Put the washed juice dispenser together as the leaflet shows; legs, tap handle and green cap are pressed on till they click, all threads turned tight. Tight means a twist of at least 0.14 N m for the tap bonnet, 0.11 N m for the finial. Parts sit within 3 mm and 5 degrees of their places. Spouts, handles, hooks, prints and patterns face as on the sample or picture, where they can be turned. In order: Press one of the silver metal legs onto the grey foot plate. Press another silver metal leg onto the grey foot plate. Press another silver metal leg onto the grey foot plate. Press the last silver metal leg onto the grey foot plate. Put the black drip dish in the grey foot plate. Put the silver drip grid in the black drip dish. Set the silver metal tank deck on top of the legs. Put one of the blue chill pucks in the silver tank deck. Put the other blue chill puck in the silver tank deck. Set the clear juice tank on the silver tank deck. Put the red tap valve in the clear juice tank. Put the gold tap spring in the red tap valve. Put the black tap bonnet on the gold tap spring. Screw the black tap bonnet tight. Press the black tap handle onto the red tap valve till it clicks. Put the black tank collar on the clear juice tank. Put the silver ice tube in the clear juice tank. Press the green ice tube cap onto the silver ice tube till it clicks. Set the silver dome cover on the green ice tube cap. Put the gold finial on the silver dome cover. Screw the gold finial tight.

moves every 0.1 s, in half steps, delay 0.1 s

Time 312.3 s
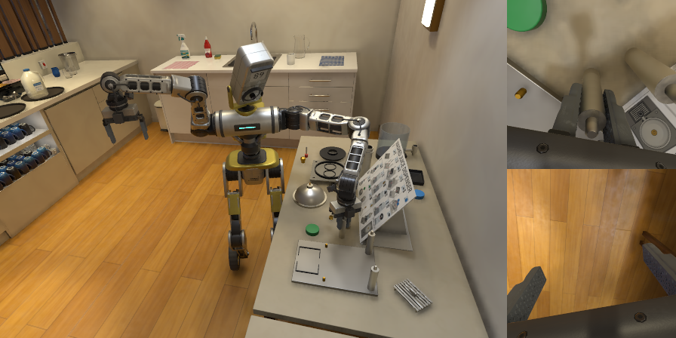C534 R374623497500600500599500511110e437589525 L572721467500600500596500527023e598645531

L496450495e498478499
L478450477
L458458459
L448474449
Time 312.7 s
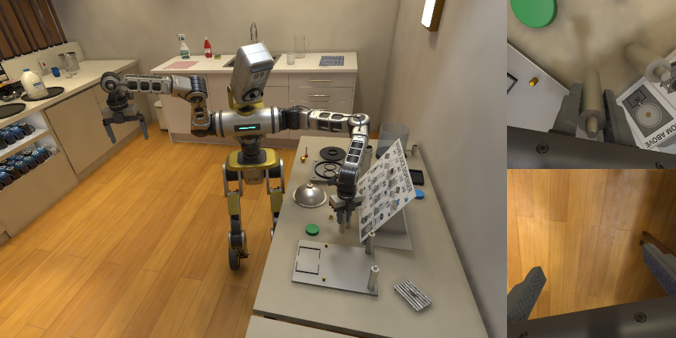C534 R374623497500600500599500511110e437589525 L570712465500600500596500527023e597642530

L449490447
L456500456
L465500463
L477500476
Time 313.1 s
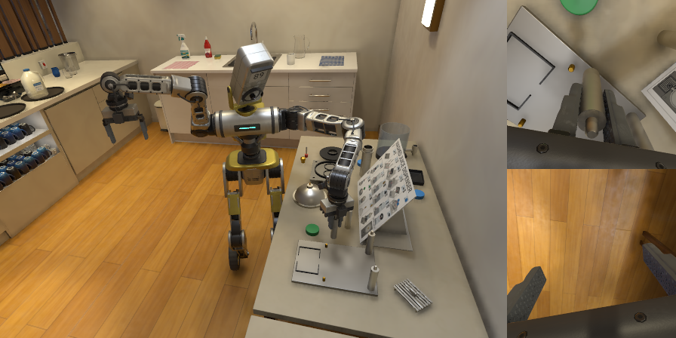C534 R374623497500600500599500511110e437589525 L559709454500600501596500527023e588641519

L487500486
L494500494
hold
hold
